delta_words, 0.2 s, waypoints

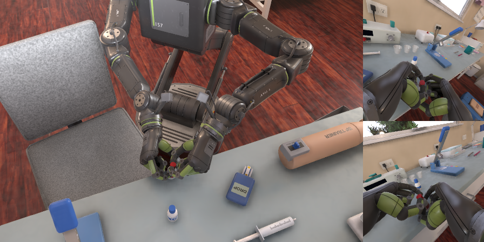R -24 703 415, 65 54 -53, -54 -17 -83, 8, tips 16 31 106, 18 64 110, 6 45 63, -10 42 56, -22 42 51. L -36 675 420, -81 58 -6, -5 2 100, 2, tips 14 -35 106, 19 -58 109, 6 -45 63, -10 -43 56, -22 -42 51. Camera 720, 0 76 65, 100 1 0

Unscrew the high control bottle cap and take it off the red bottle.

R down 1 tipaway 0 close 8t504523486i505474482m500500500r500500500l500500500 L right 1 down 1 near 2 ccw 10 close 2t507474482i506526478m500501501r500500500l500500500
